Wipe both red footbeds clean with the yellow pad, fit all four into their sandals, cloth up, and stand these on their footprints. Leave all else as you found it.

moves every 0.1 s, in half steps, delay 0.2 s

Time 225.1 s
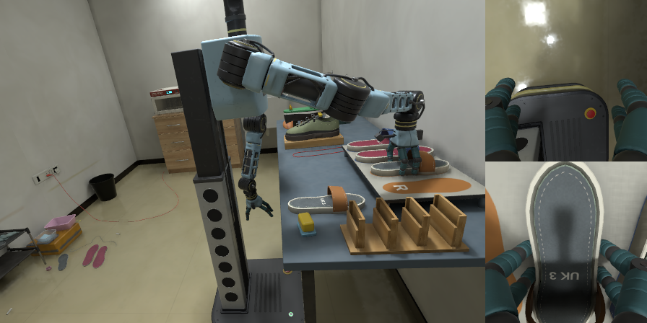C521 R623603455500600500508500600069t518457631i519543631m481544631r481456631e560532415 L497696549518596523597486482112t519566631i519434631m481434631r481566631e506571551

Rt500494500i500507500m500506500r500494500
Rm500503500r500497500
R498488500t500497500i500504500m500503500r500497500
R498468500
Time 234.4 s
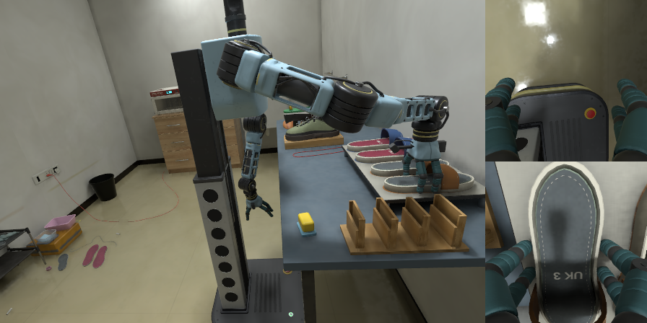C521 R620603426500600500515500599081t518451631i519548632m481550631r481451632e553531392 L497696549518596523597486482112t519566631i519434631m481434631r481566631e506571551

R498490500i500500499
R498474500i500500499
R498446500m500499500
R496418501
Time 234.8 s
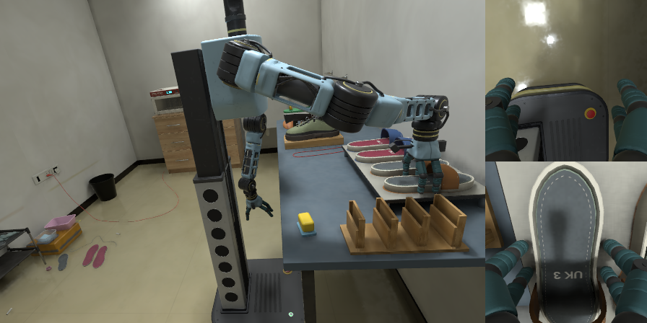C521 R620601426500600500516500599084t518450631i519550631m481551631r481450632e553531391 L497696549518596523597486482112t519566631i519434631m481434631r481566631e506571551

R488400500
R475394503e495460465
R455398504e486462456
R432406507e477466448
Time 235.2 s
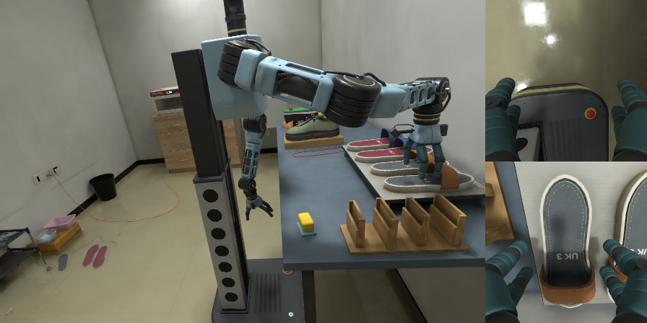C521 R619586426501600500515500599084t518450631i519550631m481550631r481450632e553526386 L497696549518596523597486482112t519566631i519434631m481434631r481566631e506571550

R414412510
R401416513
R406426511
R420442509
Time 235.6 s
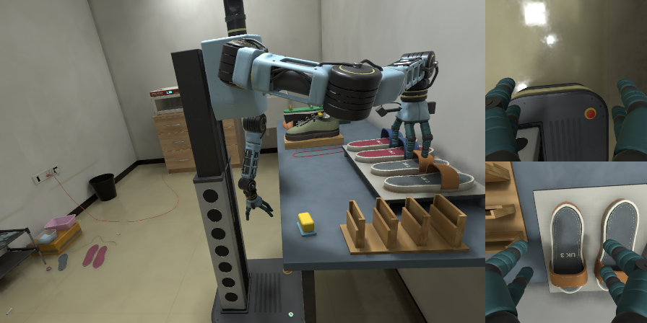C521 R606571427501600500515500599084t518450631i519550631m481550631r481450632e548521377 L497696549518596523597486482112t519566631i519434631m481434631r481566631e506571550

R445462506
R469480504
hold
hold
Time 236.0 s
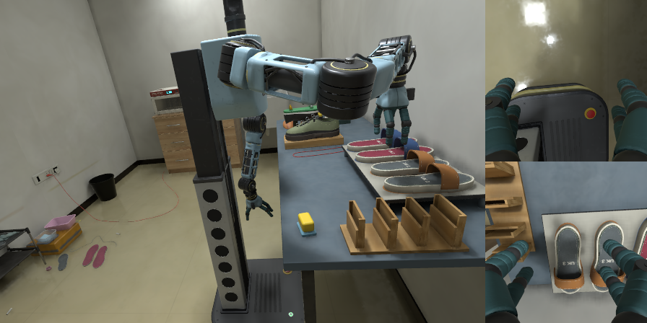C521 R596563428501600500515500599084t518450631i519550631m481550631r481450632e544519373 L497696549518596523597486482112t519566631i519434631m481434631r481566631e506571550

hold
hold
hold
hold
